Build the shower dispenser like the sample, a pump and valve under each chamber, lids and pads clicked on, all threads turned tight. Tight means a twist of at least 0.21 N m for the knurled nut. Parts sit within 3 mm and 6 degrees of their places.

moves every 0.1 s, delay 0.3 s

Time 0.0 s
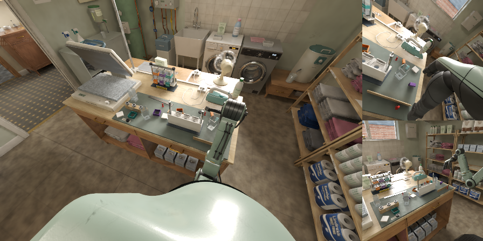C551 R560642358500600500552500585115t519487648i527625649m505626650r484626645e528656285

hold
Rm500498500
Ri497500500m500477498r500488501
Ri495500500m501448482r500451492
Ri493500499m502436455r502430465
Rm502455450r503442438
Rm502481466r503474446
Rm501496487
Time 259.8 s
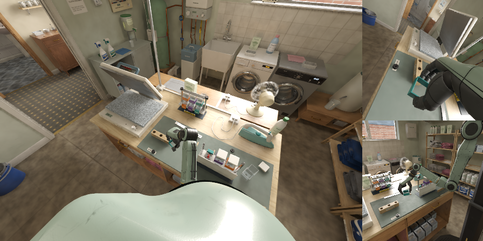C551 R493692357499600501441499581052t520518649i531589650m508589650r487552567e509667255

R545463485499517500500
R545464484499517500500
R546465484499517499500
R549472483499518499500
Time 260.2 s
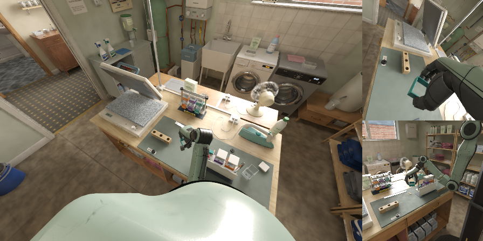C551 R510678351499600501461499592052t520518649i531589650m508589650r487552567e510668254

R552481482499519499500
R555490481499520499500
R557497481499521499500
R558500481499521499500
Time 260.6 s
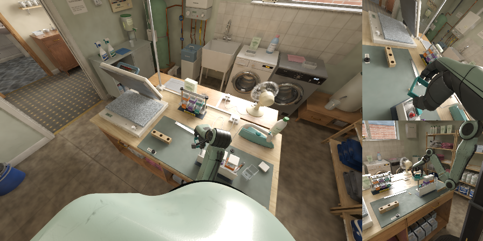C551 R531665343499600501487499599052t520518649i531589650m508589650r487552567e514667256

R558500480499521499500
R558500480499521499500
R557500480499521499500
R557501480499522499500
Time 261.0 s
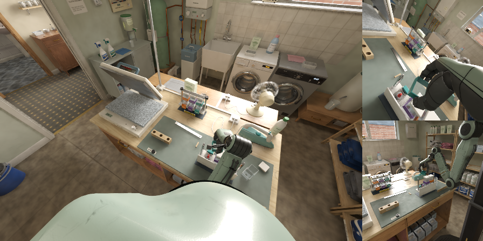C551 R558663333499600501522500598052t520518649i531589650m508589650r487552567e519667255

R558500480500522499500
R558501480500521499500
R556505481499521499500
R548520484499518498500
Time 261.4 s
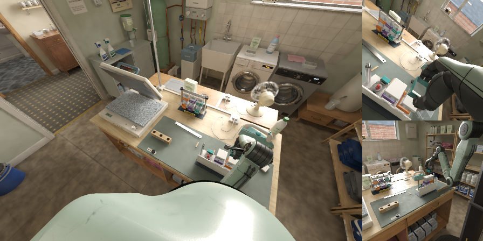C551 R583663325499600501552500585052t520518649i531589650m508589650r487552567e526666256

R537536488499514498500
R527544491500510499500
R520545493500508499500
R515540495500506498500
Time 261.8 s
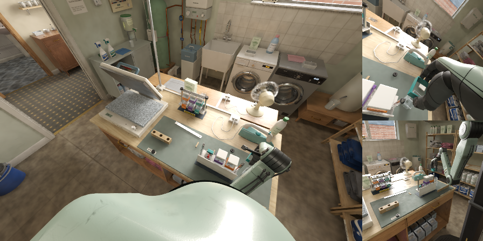C551 R604672317499600500573501569052t520518649i531589650m508589650r487552567e528665254

R512534496500504498500
R508525497500503499500
R504517498
R502509500
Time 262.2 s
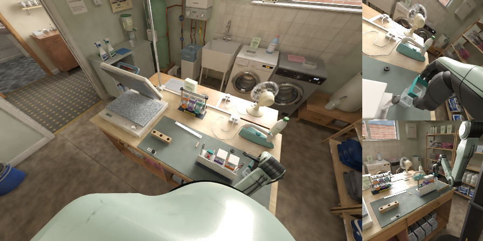C551 R610687315499600500578500562052t520518649i531589650m508589650r487552567e525666251

hold
hold
hold
hold
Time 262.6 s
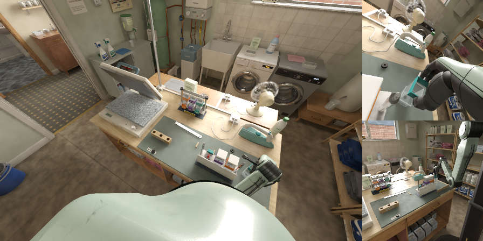C551 R612694315500600500580500561052t520518649i531589650m508589650r487552567e523667250

R497501501501501494500
R494503502501501490500
R494505501501500493500
R498505501
R502504500
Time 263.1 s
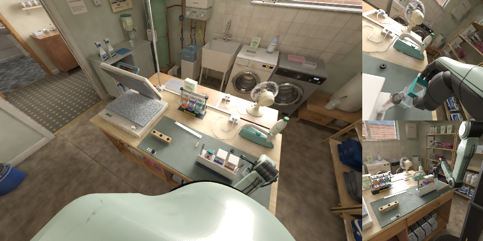C551 R611694315507600501580494560052t520518649i531589650m508589650r487552567e518668248

R505502500
R505501499500500503500
R502502499501500505500
R501503500501500506500
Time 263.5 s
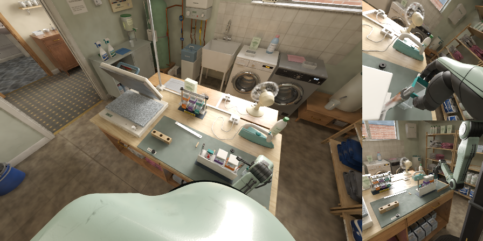C551 R612696315509600502579492560052t520518649i531589650m508589650r487552567e517668247

R501505500501500505500
R502507500501500505500t500516498i498491498m500492498
R501510500500500504500
R500515500
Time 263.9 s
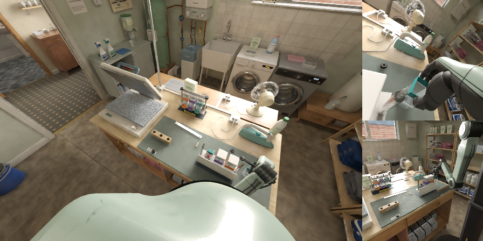C551 R613697315501600503580497560052t520518649i531589650m508589650r487552567e521667248

R499521500
R499523500
R500523500
R500518500
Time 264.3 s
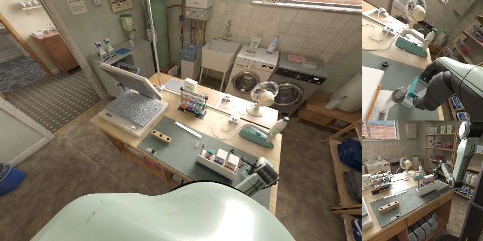C551 R613704315498600503580500560052t519518649i530589650m509589650r487552567e521667248

R500513500
R500508500
R500504500
hold
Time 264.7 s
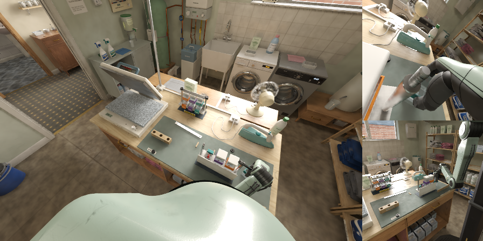C551 R612712315498600503580500560052t519518649i530589650m509589650r487552567e519667248

hold
Rt501513499i499493499m500494499
Rt500504500i500498500m500498500
Rt500499500i500501500m500501500
hold
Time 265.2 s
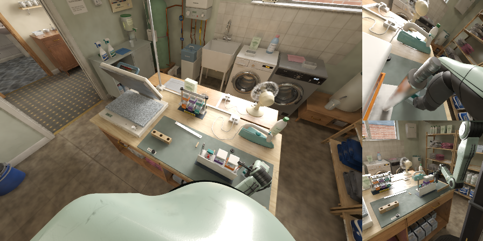C551 R613713315498600503580500560052t519518649i530589650m509589650r487552567e519668248

R500499500i500501500m500501500
R500498500t500499500i500501500m500501500
R500491500t500497500i500503500m500503500
R500481500t500494500i500508500m500508500r500498503
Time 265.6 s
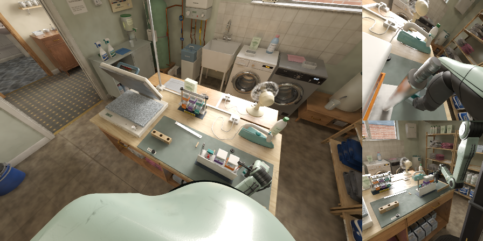C551 R613713315498600503580500560056t519516649i530590650m509591650r487552567e519668247

R500472500t500493500i500510500m500511500r500497507
R501466501500500501500t500491500i500511500m500511500r500497508
R508462503t500494500i500508500m500508500r500499507
R518463507t500498500r500500505
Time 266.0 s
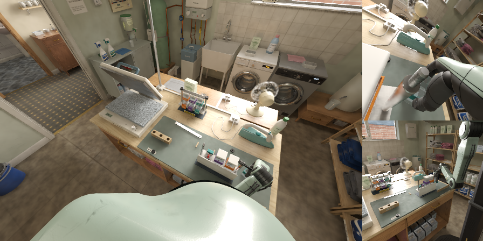C551 R612708315498600503580500560066t519512649i530596650m509597650r487551569e520667248

R533475513499500499500
R545491517r500500502
R546509518498500499500
R541523516
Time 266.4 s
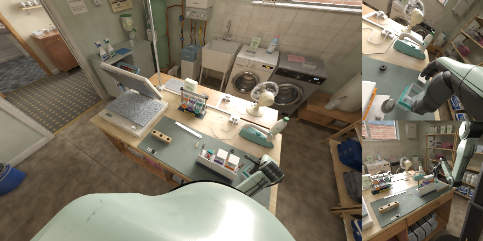C551 R618692318498600503580500560082t519505649i530606650m509606650r487549578e531665254

R533535513
R527542510500500498500
R522542509
R519538508
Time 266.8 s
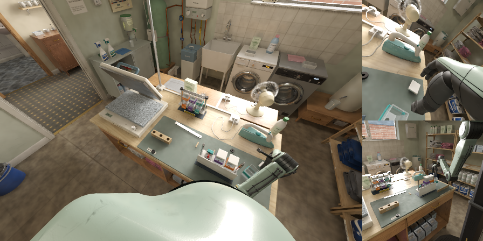C551 R637698325498600501580501560081t519506649i530606650m509606650r487549579e545659261

R515533506500500498500
R511527504
R506521503
R502514501
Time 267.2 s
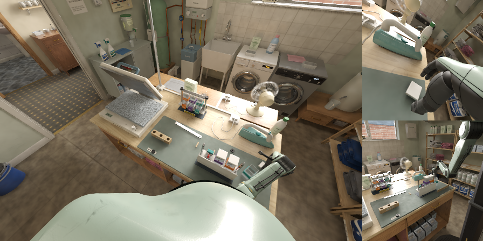C551 R647715329499600500580501560081t519506649i530606650m509606650r487549579e552655265

R500508500
hold
hold
hold
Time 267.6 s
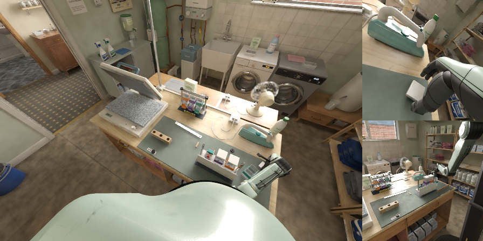C551 R649723330500600500580500560081t519506649i530606650m509606650r487549579e554654266

hold
R500505500t500502500i500497500m499497500
R500511500t500504500i500496500m499495500
R500513500i500496500
R500511500t500503500i500496500m500495500
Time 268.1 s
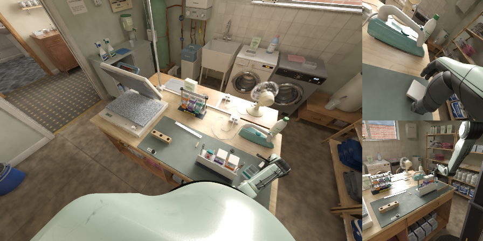C551 R649723330500600500580500560081t519506649i530606650m509606650r487549579e554654266

R500508500t500503500i500496500m500495500
R500506500t500503500i500496500m500495500
R500503500t500504500i500496500m500494500
Rt500504500i500495500m500494500
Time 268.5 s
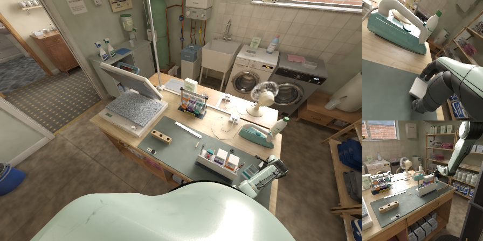C551 R649729330500600500580500560070t519510649i530600650m508599650r487549579e555653266

Rt500504500i500495500m500494500
Rt500504500i500495500m500494500
Rt500504500i500495500m500494500
Rt500504500i500495500m500494500
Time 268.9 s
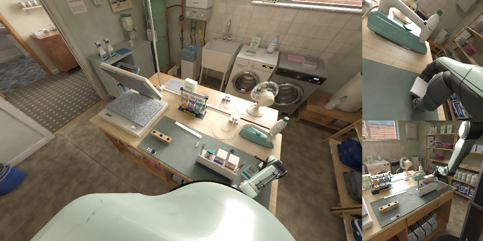C551 R649730330500600500580500560059t519515649i530594650m508592650r487549579e555653267

Rt500499500i500494500m500499499
Ri500498500
R500497500t501519497i500493498m500490497r500500499
R500494500t503538491i499485496m500482494r500500496
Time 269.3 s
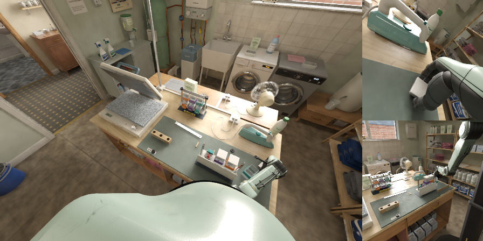C551 R649730330500600500580500560054t519516649i530589650m508588651r487549579e555653267

R500491500t505551484i498478494m499476491
R500490500t504548485r500500496
R500493500t504549485i498476494m499474491r500500497
Rr500500497
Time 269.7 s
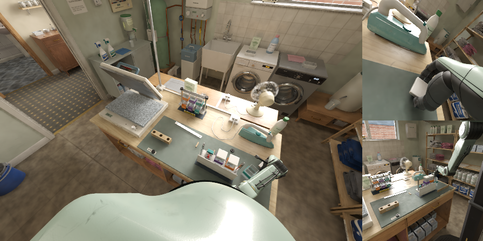C551 R649727330500600500580500560050t520519648i531588650m508587650r487549576e554653266

Rr500501497
hold
R499498500t505549484r500501497
R495491498
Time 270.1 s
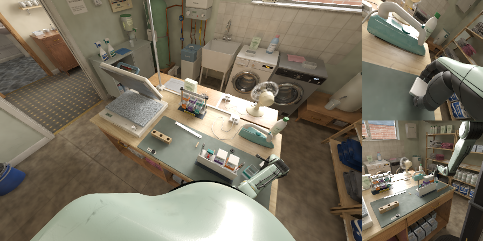C551 R649726330500600500580500560049t520518649i531587650m509587650r487549572e554654266

R491482496r500501497
R485474494
R481468493
R476463492
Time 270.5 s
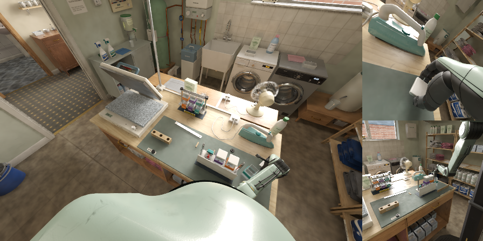C551 R647722329501600500580500560049t520519649i531587650m509587650r487550569e551655265

R473459490
R471456489
R469455488
R465465486
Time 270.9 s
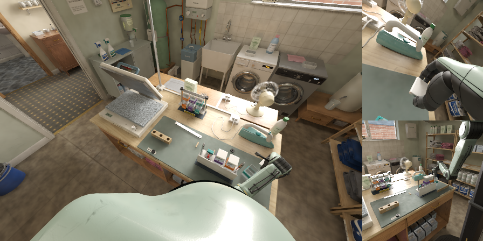C551 R638706325501600500580499560049t520519649i531587650m509587650r487551568e542661260

R462479485
R464490487
R470496489
R479503492
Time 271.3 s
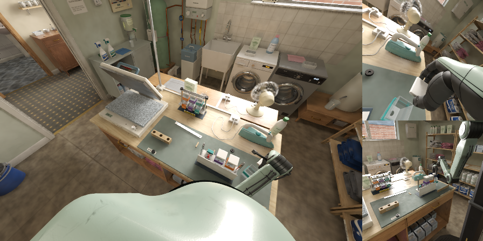C551 R623691319501600500580499560049t520519649i531587650m509587650r487551568e532664255

R488508495
R495507498
hold
R500500500
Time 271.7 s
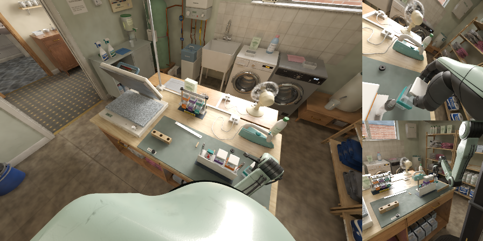C551 R613691315501600500580499560049t520519649i531587650m509587650r487551568e525666251

hold
hold
R500504500495498501500
R500508500491498502500
R500509501491499502500
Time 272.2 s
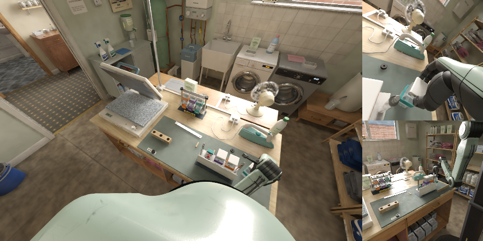C551 R612692315500600500580500560049t520519649i531587650m509587650r487551568e524667250

R500508501492499501500
R500506500
R499504500
R500503503
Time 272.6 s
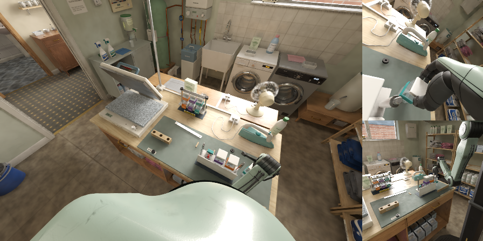C551 R612695314498599489578508561049t520519649i531587650m509587650r487551568e526666253

R501502505
R501501503503500500500
R500501500507500499500
R499501497508500499500
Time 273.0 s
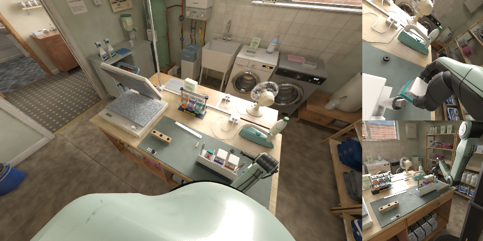C551 R612697316498599486578510562049t520519649i531587650m509587650r487551568e527666254

R499502496508500499500
R500502497506500499500
R499503498t506549484m498474489r500501499
R500503499501500500500
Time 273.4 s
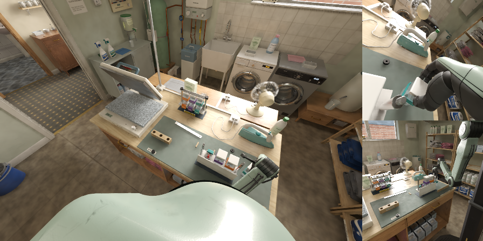C551 R613698315499600497578502562049t520519649i531587650m509587650r487551568e524667251

R500503500
hold
hold
R500505500
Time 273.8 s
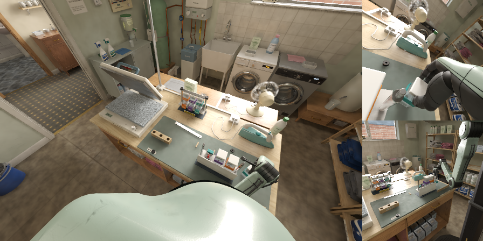C551 R612698315500600500578500562049t521518649i531587650m508586650r487552567e522667249

R500508500
R499511500
R499515500
R499517500t503549484m500476491
